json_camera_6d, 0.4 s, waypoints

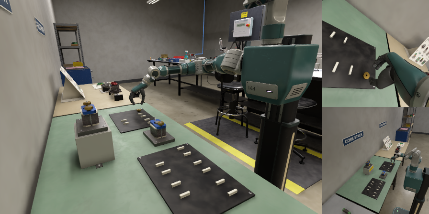R -150 -28 1174, -2 94 34, -99 2 -13, 34, tips 15 23 124, 23 71 125, 6 72 125, -10 40 66, -21 40 59. Base. Camera 390, -3 -95 -31
{"arm": {"position": [-0.150, -0.028, 1.174], "rotation": [0.127, 0.337, -0.933, -0.992, 0.022, -0.127], "gripper": 0.034, "thumb": [0.015, 0.023, 0.124], "index": [0.023, 0.071, 0.125], "middle": [0.006, 0.072, 0.125], "ring": [-0.010, 0.040, 0.066], "little": [-0.021, 0.040, 0.059]}, "base": [0.000, 0.000, 0.000]}

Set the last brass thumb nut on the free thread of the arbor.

{"arm": {"position": [-0.146, 0.015, 1.187], "rotation": [0.126, 0.307, -0.943, -0.991, 0.080, -0.106], "gripper": 0.035, "thumb": [0.015, 0.022, 0.124], "index": [0.023, 0.072, 0.126], "middle": [0.006, 0.072, 0.125], "ring": [-0.010, 0.040, 0.067], "little": [-0.021, 0.039, 0.059]}, "base": [0.000, 0.000, 0.000]}
